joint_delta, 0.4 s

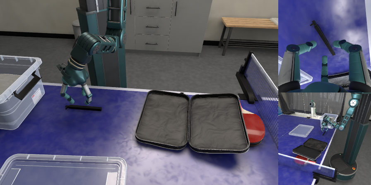R joints 55 8 107 -30 -87 -136, 257 -343 66, 0 0 -100, 26 97 0, 54, tips 0 -35 152, 31 18 152, -31 18 152. Torso joints 673. Camera 894 -543 601, -60 49 -63, 63 78 0

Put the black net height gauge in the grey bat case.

R498489441496559537490t500507500i495497500m505497500
